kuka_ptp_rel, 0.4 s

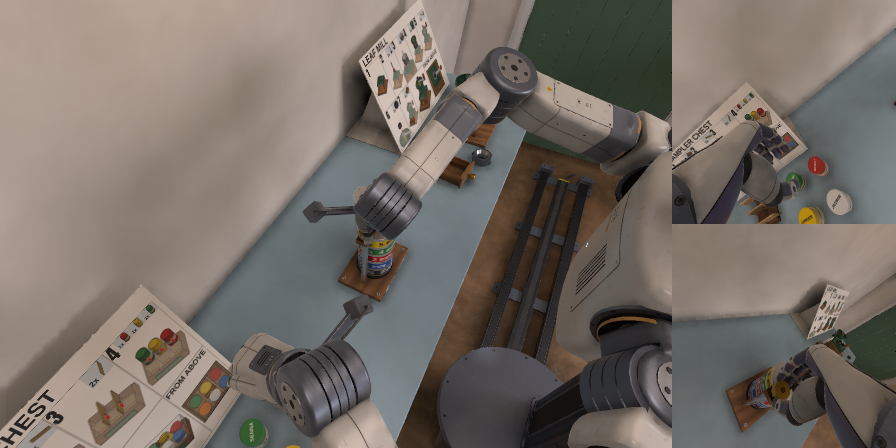R joints 111 -12 -96 74 -92 114 -43, 501 101 1058, 0 0 -100, 54 -84 0, 22, tips 12 27 125, 22 65 125, 4 65 125, -12 60 122, -28 62 109. L joints 104 86 -85 115 82 -74 28, 490 404 1067, 0 0 -100, -100 5 0, 41, tips 15 -19 124, 21 -74 125, 4 -75 125, -13 -75 122, -28 -77 110. Torso joints 655. Base. Camera 311 505 1657, 33 -52 -79, -87 -50 -3

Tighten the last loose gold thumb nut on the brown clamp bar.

R: PTP_REL {A1 0.00, A2 -0.09, A3 0.01, A4 -0.06, A5 0.13, A6 0.15, A7 0.32}
R: GRIP(37.9)
R: SET_thumb({thumb_x 2.7, thumb_y -9.7, thumb_z -0.5})
R: SET_index({index_x -1.0, index_y 6.8, index_z 0.0})
R: SET_middle({middle_x 0.0, middle_y 5.9, middle_z 0.1})
R: SET_ring({ring_x 0.0, ring_y 11.7, ring_z 0.0})
R: SET_little({little_x 0.0, little_y 12.7, little_z 0.0})
L: PTP_REL {A1 -0.03, A2 0.09, A3 -0.02, A4 -0.06, A5 0.05, A6 0.09, A7 -0.13}
L: GRIP(40.5)
